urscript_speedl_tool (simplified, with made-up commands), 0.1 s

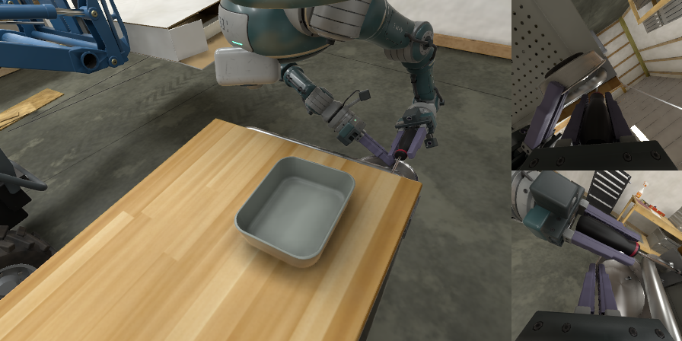R 260 552 564, 68 50 -54, -42 -35 -84, 5. L 268 498 524, -56 -1 -83, 73 -47 -49, 32. Camera 1395, -9 69 72, 99 14 0

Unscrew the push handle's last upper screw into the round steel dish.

right: speedl(in_tool([0.000, 0.000, 0.000, 0.00, 0.00, 0.00]), a=5)
right: rq_move(254)
left: speedl(in_tool([-0.002, -0.004, 0.004, 0.02, 0.00, -2.07]), a=5)
left: rq_move(255)
